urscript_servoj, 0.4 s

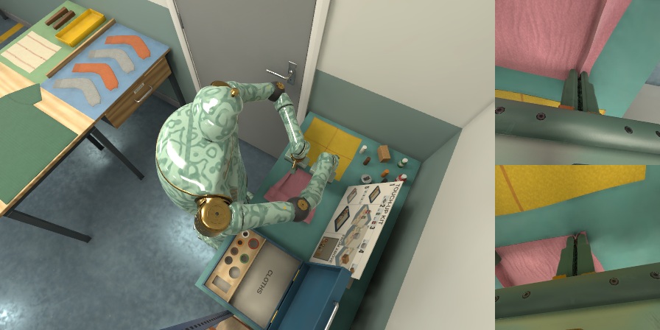R joints 73 -6 -95 52 99 -88 30, 497 46 14, 0 1 -100, 84 -55 -1, 3. L joints 64 33 -90 106 88 -97 -19, 388 123 14, 0 1 -100, -83 56 0, 3. Torso joints 353. Base. Camera 216 -474 1288, -5 44 -90, 100 -1 -6
servoj([1.2720, -0.0976, -1.6577, 0.9065, 1.7237, -1.5303, 0.5208]) # right
rq_move(249) # right
servoj([1.1089, 0.5763, -1.5715, 1.8420, 1.5371, -1.6975, -0.3342]) # left
rq_move(249) # left
set_torso([0.353])
set_base([0.000, 0.000, 0.0000])

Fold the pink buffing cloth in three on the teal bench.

servoj([1.2687, -0.1006, -1.6587, 0.9102, 1.7247, -1.5305, 0.5275]) # right
rq_move(243) # right
servoj([1.1066, 0.5718, -1.5697, 1.8285, 1.5336, -1.6919, -0.3439]) # left
rq_move(243) # left
set_base([0.000, 0.000, 0.0001])
